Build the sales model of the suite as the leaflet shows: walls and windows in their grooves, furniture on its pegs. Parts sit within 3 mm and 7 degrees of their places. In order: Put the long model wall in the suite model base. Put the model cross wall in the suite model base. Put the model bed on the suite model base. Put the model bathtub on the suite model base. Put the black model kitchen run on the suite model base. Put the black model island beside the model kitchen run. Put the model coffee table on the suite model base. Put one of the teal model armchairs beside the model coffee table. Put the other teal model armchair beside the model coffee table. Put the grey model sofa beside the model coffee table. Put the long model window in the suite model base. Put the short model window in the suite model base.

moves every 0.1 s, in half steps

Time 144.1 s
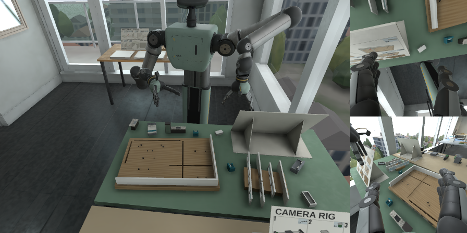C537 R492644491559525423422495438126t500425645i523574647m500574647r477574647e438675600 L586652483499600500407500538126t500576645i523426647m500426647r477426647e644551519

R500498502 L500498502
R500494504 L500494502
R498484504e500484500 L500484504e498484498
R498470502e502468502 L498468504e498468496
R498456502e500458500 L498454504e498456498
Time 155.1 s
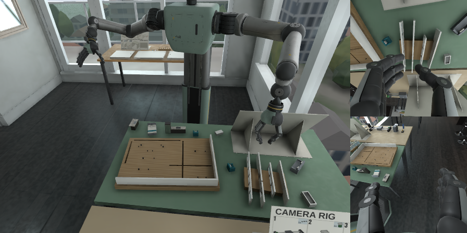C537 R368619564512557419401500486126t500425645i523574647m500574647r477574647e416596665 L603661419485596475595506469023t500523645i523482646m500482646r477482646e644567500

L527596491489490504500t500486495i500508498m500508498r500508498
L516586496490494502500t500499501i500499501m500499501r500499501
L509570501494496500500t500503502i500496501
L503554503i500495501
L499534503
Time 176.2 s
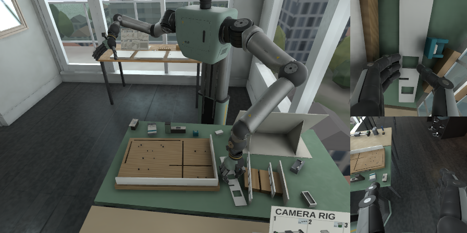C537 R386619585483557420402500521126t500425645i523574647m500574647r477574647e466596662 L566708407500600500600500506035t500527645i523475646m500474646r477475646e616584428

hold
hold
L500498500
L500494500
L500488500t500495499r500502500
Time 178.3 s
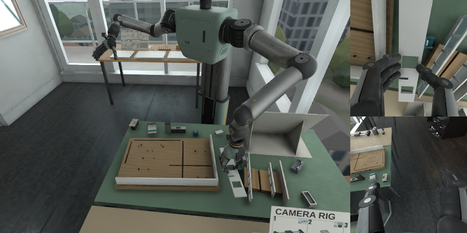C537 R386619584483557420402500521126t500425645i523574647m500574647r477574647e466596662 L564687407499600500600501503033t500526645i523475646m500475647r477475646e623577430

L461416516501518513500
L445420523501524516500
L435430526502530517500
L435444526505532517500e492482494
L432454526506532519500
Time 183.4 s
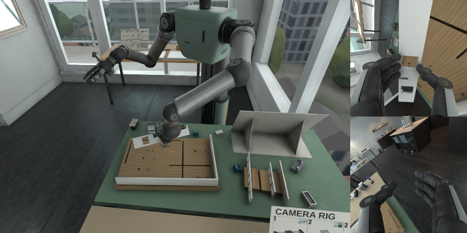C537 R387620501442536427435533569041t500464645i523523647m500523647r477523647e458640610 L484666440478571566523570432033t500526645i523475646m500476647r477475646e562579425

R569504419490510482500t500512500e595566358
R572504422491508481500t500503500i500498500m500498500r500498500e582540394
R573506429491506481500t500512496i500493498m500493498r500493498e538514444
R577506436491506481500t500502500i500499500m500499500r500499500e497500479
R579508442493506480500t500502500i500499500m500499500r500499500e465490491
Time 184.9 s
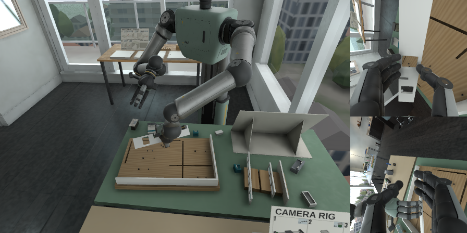C537 R457629456462556427471568567024t500479645i523520647m500520647r477520647e445632567 L484666440477571566522570432033t500526645i523475646m500476647r477475646e563579425

R608520500507492481500
R603524507508490482500e533512465
R600530512508490482500e534512466
R594538518509492483500
R582548523509492486500
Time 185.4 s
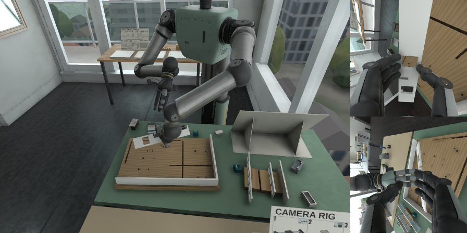C537 R487638457479568429478567571024t500478645i523520647m500520647r477520646e449631557 L484666440477571566522570432033t500526645i523475646m500476647r477475646e563579425

R567554523509492489500
R544556519505494493500
R522548512502498496500e557542530
R508536509
R503522503
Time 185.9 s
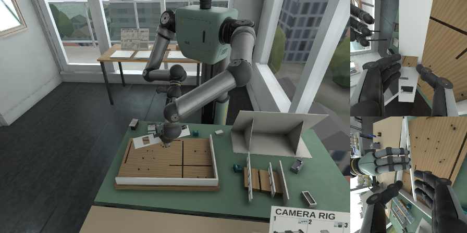C537 R498651460487572432480565573024t500478645i523520647m500520647r477520646e462641563 L484666440477571566522570432033t500526645i523475646m500476647r477475646e563579425

R500514503
R500510506
R501508504
hold
hold
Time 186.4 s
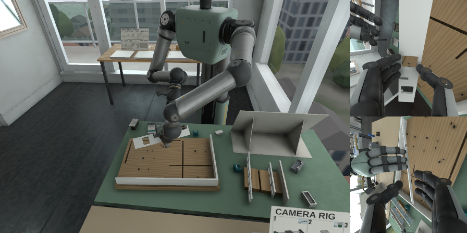C537 R498655460487572432480565573024t500478645i523520647m500520647r477520646e467644567 L484666440477571566522570432033t500526645i523475646m500476647r477475646e563579425

R501498504
hold
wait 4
R501496507
hold
hold
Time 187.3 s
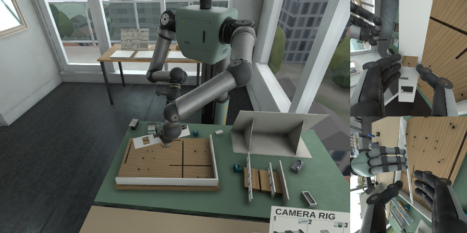C537 R498655460486572432480565573024t500478645i523520647m500520647r477520647e466644567 L484666440477571566522570432033t500526645i523475646m500476647r477475646e563579425

hold
R512510495
R519524485
R514530477
R503532473500498503500
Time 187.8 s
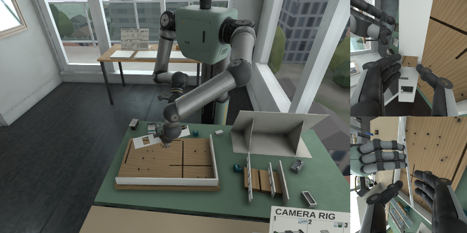C537 R500661456486572432479565573024t500478645i523520647m500520647r477520647e475648568 L484666440477571566522570432033t500526645i523475646m500476647r477475646e563579425

R496530477
R494526481e566514516
R496518487499500499500e556510509
R499510493e541506504
R499502499e521502500
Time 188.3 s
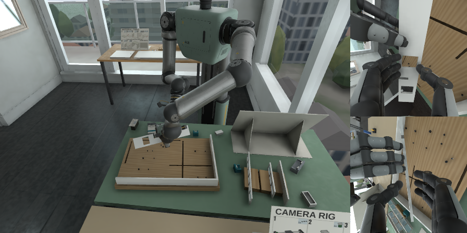C537 R499667451487572432479565573024t500478645i523520647m500520647r477520647e490651572 L484666440477571566522570432033t500526645i523475646m500476647r477475646e562579425

R500498500
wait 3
R500498503
Rt500504500i500497500m500497500r500497500
Rt500505500i500495500m500495500r500495500
Rt500505500
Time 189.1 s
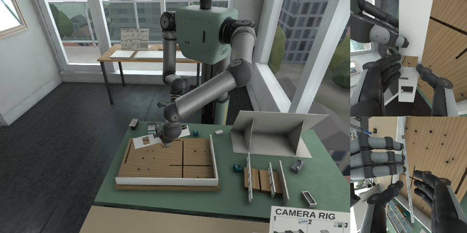C537 R499667450487572432479565573020t500481645i523518647m500518647r477518647e491651572 L484666440477571566522570432033t500526645i523475646m500476647r477475646e563579425

Rt500505500i500495500m500495500r500495500
Rt500505500i500495500m500495500r500495500
Rt500505500i500495500m500495500r500495500
Rt500505500i500495500m500495500r500495500
Rt500505500i500495500m500495500r500495500
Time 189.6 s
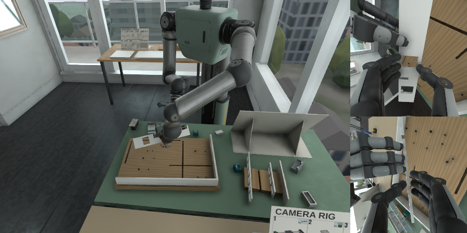C537 R499667450487572432479565573008t500487645i523512647m500512647r477512647e491651572 L484666440477571566522570432033t500526645i523475646m500476647r477475646e563579425

Rt500505500i500495500m500495500r500495500
Rt500500499i500495500m500497500r500499500
Rt500507497i500497498m500497498r500497498
Rt500518491i500492496m500491496r500491496
Rt500528484i500487493m500487493r500486493
Rt500529483i500485493m500485493r500485493
Rm500484493r500484493 Lm500502499
Rt500527483
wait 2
Lt500498499i500501500m500501500r500501500
Lt500507500i500493500m500492500r500493500
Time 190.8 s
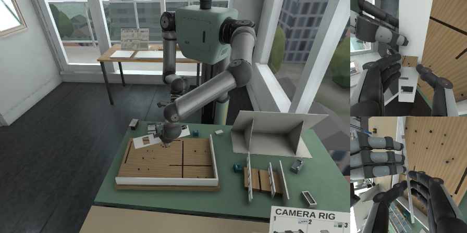C537 R499667450487572432479565573000t500491644i523508646m500508647r477508646e491651572 L484666440477571566522570432033t500526645i523475646m500475646r477475646e563579425

Lt500516501i500484501m500484501r500484501
Lt500520500i500481500m500482500r500481500
Lm500487500
hold
Lt500504500
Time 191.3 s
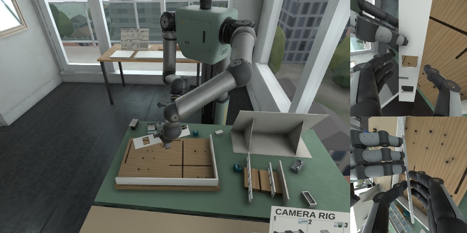C537 R499667450487572432479565573000t500491644i523508646m500508647r477508646e491651572 L484666440477571566522570432069t500544645i523457646m500457647r477457647e563579425

Li500499500r500499500
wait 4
L503494500
L503490494
L506480486
L510464475
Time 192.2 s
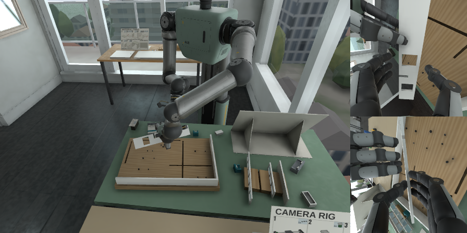C537 R499667450487572432479565573000t500491644i523508646m500508647r477508646e491651572 L485664438477571566522570432071t500546645i523456646m500457647r477456646e563578424

L515452463
L516444456
L513454464
Ri500484492m500484492 L505476485
hold
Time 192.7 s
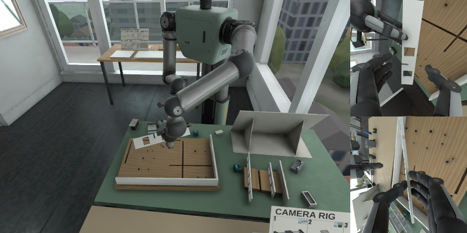C537 R499667450487572432479565573000t500491644i523508646m500508647r477508646e491651572 L488653428477571566522570432071t500546645i523456646m500457647r477456646e562570424

hold
hold
hold
L498498507
hold
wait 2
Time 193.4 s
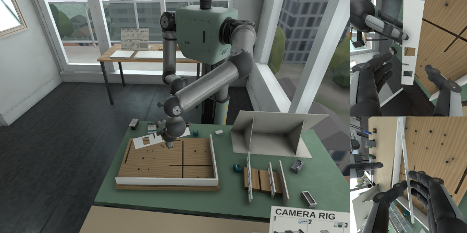C537 R499667450487572432479565573000t500491644i523508646m500508646r477508646e491651572 L488653428478571566522570432071t500546645i523456646m500457647r477456646e562570424

L512512505498500504500
L528526504497500508500
L547532501495498512500
L561528499491496519500
L573516494486492523500
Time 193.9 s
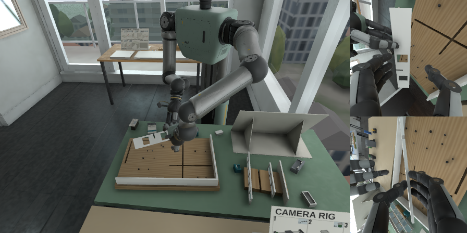C537 R499667450487572432479565573000t500491644i523508646m500508646r477508646e491651572 L495659428472571564518569430071t500546645i523456646m500457647r477456646e578575421

L577500487482488525500
L579494480476486521500
L573492477474486518500
L572494473470486514500e613482533
L571494468470486511500
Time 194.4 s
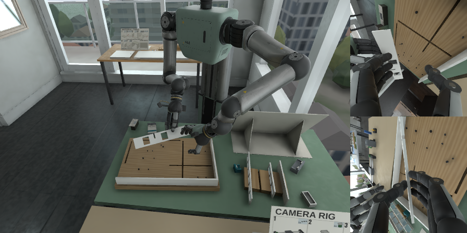C537 R499667450487572432479565573000t500491644i523508646m500508646r477508646e492651572 L517660420449576541514554417071t500546645i523456646m500457647r477456646e615573426

L573494467470486508500
L574496466469486504500
L571494465467488503500
L571494465466488501500
L568494468466488498500
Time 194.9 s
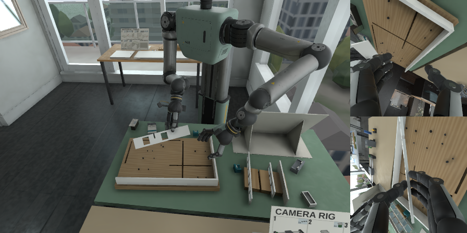C537 R499667450487572432479565573000t500491644i523508646m500508646r477508646e492651572 L537659409442581509523527407071t500546645i523456646m500457647r477456646e638570439

L564496469466490495500
L555496475471492494500
L546496480476494495500
L532496487483496496500
L519498494487498498500
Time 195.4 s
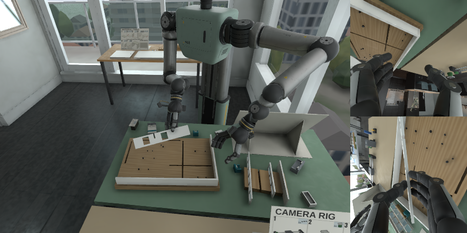C537 R499667451487572432479565573000t500491644i523508646m500508646r477508646e492651572 L550658402445582486530504405071t500546645i523456646m500457647r477456646e649567448

L510500499493498498500
Rt500526484 L504498502
hold
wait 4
L499496501
hold
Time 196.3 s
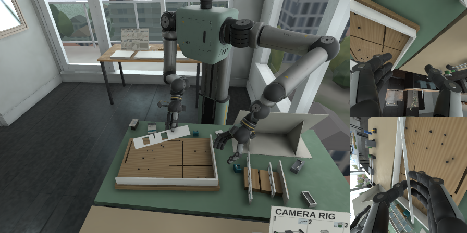C537 R499667450487572432479565573000t500491644i523508646m500508646r477508646e492651572 L552658400446582482531500405071t500546645i523456646m500457647r477456646e650567449

hold
hold
R500482503
R501466504501498501500
R504472502510490505500
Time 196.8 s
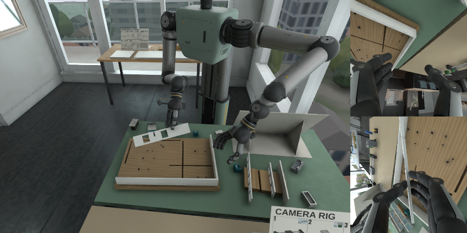C537 R499663451487572432478565573000t500491644i523508646m500508646r477508646e489651570 L552658400446582482531500405071t500546645i523456646m500457647r477456646e650567449

R507486499517482507500
R511494498521476511500
R513498499522472512500
R513500499522472512500
R514504501521474514500
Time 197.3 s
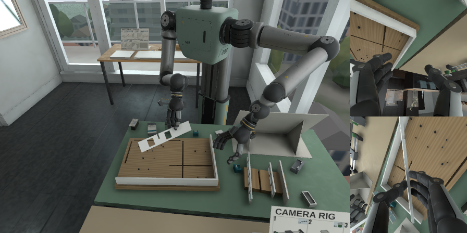C537 R502663450493584446453545576000t500491644i523508646m500508646r477508646e486648561 L552658400446582482531500405071t500546645i523456646m500457647r477456646e650567449

R513504499520472517500
R513506499519472518500
R513506499518474516500
R511506501516472518500
R514508501515472519500
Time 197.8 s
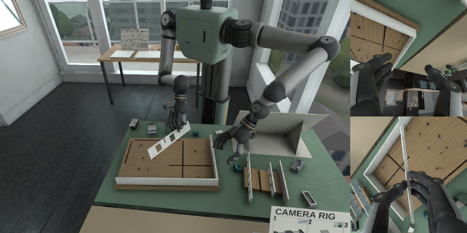C537 R506665449490591459428522566000t500491644i523508646m500508646r477508646e484644552 L551658400446582482531500405071t500546645i523456646m500457647r477456646e650567449

R514510501515474519500
R514510501513474521500
R513512502512472522500
R513514499512472522500
R514514501510472523500
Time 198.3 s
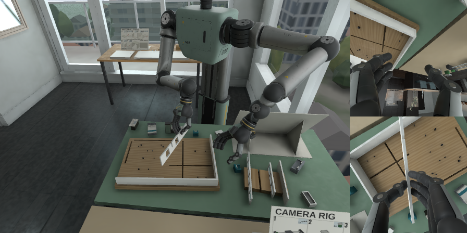C537 R509669449480592467411498546000t500491644i523508646m500508646r477508646e482641546 L551658400446582482531500405071t500546645i523456646m500457647r477456646e650567449

R514514501507472523500
R513520502507472523500
R513522502504472523500
R513526502504472523500
R513530502502474523500
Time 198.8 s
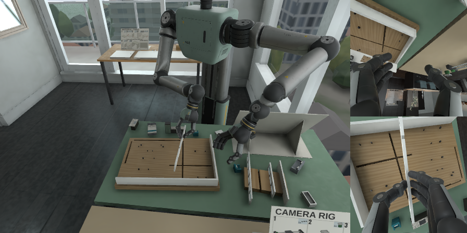C537 R512675448470589465405477523000t500491644i523508646m500508646r477508646e479638542 L552658400446582482531500405071t500546645i523456646m500457647r477456646e650567449

R513536502500476521500
R508542503501482516500
R506544503501488510500
R503536503
R500526503
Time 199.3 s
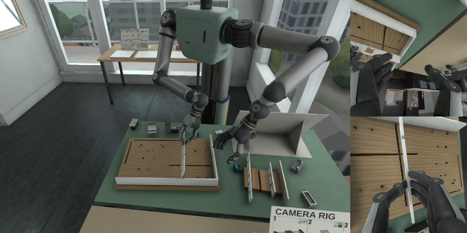C537 R514687448464585461407464509000t500491644i523508646m500508646r477508646e478637541 L552658400446582482531500405071t500546645i523456646m500457647r477456646e650567449

R500520503
R501514504
R501508504
R500504503
R500502503
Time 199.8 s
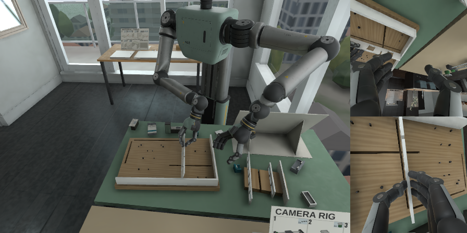C537 R514690448464585461407464509000t500491644i523508646m500508646r477508646e479638541 L552658400446582482531500405071t500546645i523456646m500457647r477456646e650567449

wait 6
R499500501
hold
hold
hold
R501504504495498507500
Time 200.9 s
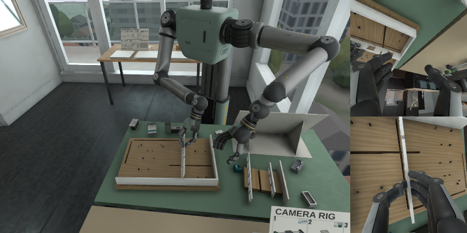C537 R514691448464585461407464509000t500491644i523508646m500508646r477508646e479638542 L552658400446582482531500405071t500546645i523456646m500457647r477456646e650567449

R503510506491498511500
R501510504
R503508503
R503508503
R501508504
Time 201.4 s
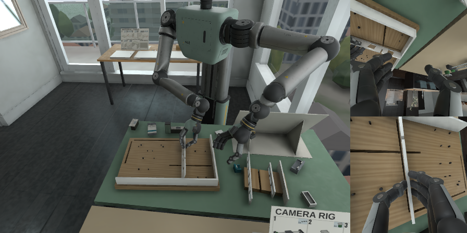C537 R515694448460581458409460509000t500491644i523508646m500508646r477508646e478636540 L551658400446582482531500405071t500546645i523456646m500457647r477456646e650567449

R504506504500502500500
R507502507
R505500509499502499500
R501498507499502496500
R495498510499500487500t500525485m500483491r500484492
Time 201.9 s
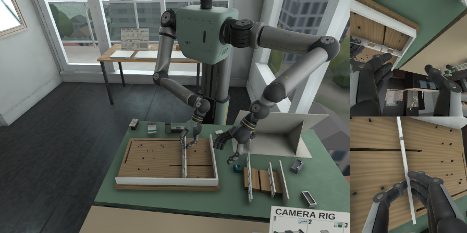C537 R516695449461582459408461511000t500491644i523507646m500508646r477509647e479637540 L551658400446582482531500405071t500546645i523456646m500457647r477456646e650567449

R491498511498498480500
R485500511498498474500
R481500509500496470500
R483502508501496475500
R487506506504498480500
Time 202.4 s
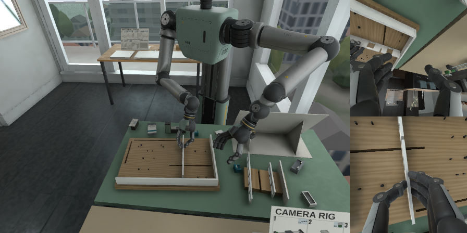C537 R513694449481589458402483508000t500490644i523507646m500508646r477508646e482645555 L551658400446582482531500405071t500546645i523456646m500457647r477456646e650567449

R494508505506498489500
R498506504507498496500
R498506504 L498498504
R499506501506500500500
R499506501
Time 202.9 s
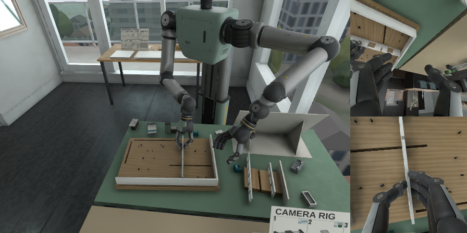C537 R512696449486591461401488507000t500490644i523507646m500508646r477508646e487646556 L551658400446582482531500405071t500546645i523456646m500457647r477456646e650567449

R497506500
hold
hold
R499498501500500500500
hold
hold
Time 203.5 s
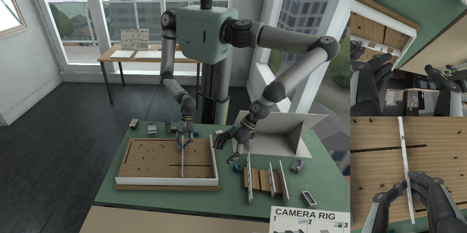C537 R512696449486592462401488507000t500490644i523507646m500508646r477508646e487646555 L551658400446582482531500405071t500546645i523456646m500457647r477456646e650567449

hold
hold
R500498503500500500500
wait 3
Rt500520490i500489495m500487494r500488495
R500502503t500507497i500496498m500496498r500496498
R499506501503500500500t500499500i500501500m500501500r500501500
hold
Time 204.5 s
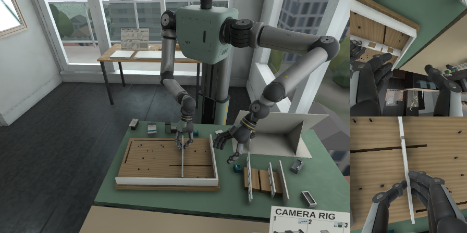C537 R512696449486592463401488508002t500489645i523508646m500509646r477509646e487646555 L551658401446582482531500405071t500546645i523456646m500457647r477456646e650567449

R499506501t500499500r500501500
Ri500501500m500501500
Rt500498500i500503500m500503500r500503500
Rt500493500i500507500m500508500r500507500
Rt500491499i500508500r500507500
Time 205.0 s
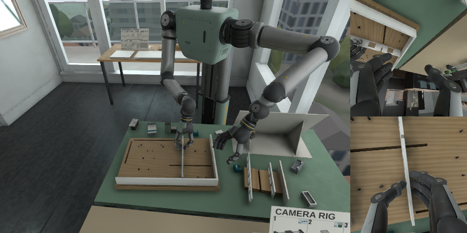C537 R512697449486592463401488507012t500485645i523513646m500514646r477513646e488646555 L551658400446582482531500405071t500546645i523456646m500457647r477456646e650567449

Rt500494500i500506501
Rt500498500i500503501
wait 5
R500496503
R500488503
R500480503
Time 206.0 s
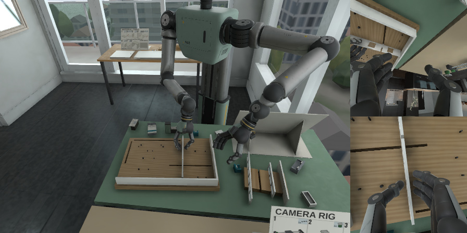C537 R512696449486592463401488507019t500481645i523518647m500517647r477517647e487646555 L551658400446582482531500405071t500546645i523456646m500457647r477456646e650567449

R500476503
R500476503
R500482503
hold
hold
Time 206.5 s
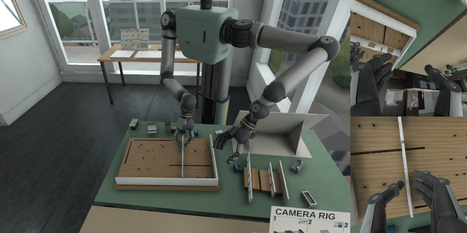C537 R512691449486592463401488507019t500481645i523518647m500517647r477517647e487646555 L551658400446582482531500405071t500546645i523456646m500457647r477456646e650567449

hold
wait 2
Re492496494
R500492503 L506498503500498500500t500497500i500503500m500503500r500503500
R497474503 L517498504501494499500t500494500i500506500m500506500r500506500
R497454503 L534498505502488496500t500490500i500510500m500510500r500510500
